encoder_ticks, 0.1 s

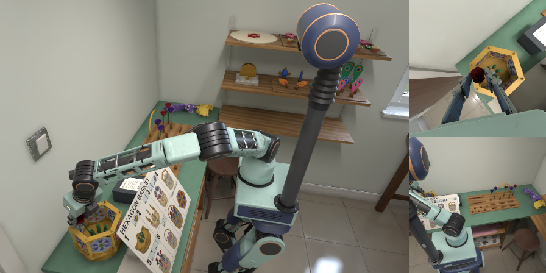R joints -64 58 -50 74 26 50 45, 621 311 208, 37 -17 -91, -42 -91 0, 38. Torso joints 382. Base. Camera 144 843 970, 10 -83 -55, -99 -16 6
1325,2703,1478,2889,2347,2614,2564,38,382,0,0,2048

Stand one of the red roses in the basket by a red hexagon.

1325,2706,1481,2895,2348,2607,2563,32,382,0,0,2048
